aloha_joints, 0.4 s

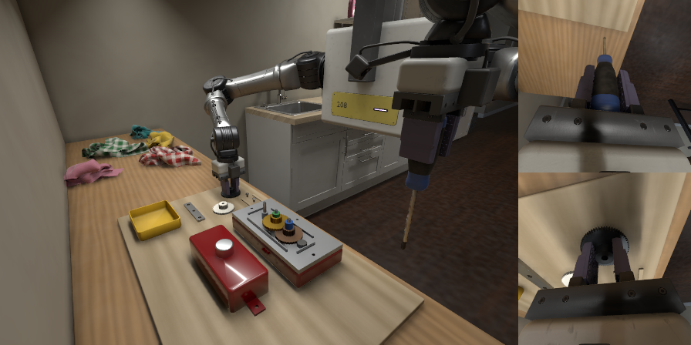R joints 72 59 -101 124 67 -74 -19, 382 -262 32, 0 0 -100, -100 3 0, 23. L joints 94 65 -75 123 102 -104 149, 407 303 318, 0 0 -100, -100 3 0, 29. Torso joints 383. Base. Camera 761 436 427, -53 -75 -40, -80 59 -3
[1.644, 1.132, -1.311, 2.155, 1.782, -1.823, 2.595, 0.31, 1.259, 1.034, -1.769, 2.165, 1.163, -1.285, -0.333, 0.25, 0.383, 0.000, 0.000, 0.000]

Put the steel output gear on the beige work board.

[1.644, 1.132, -1.312, 2.155, 1.782, -1.822, 2.595, 0.00, 1.259, 1.033, -1.769, 2.165, 1.164, -1.284, -0.333, 0.40, 0.384, 0.000, 0.000, 0.000]
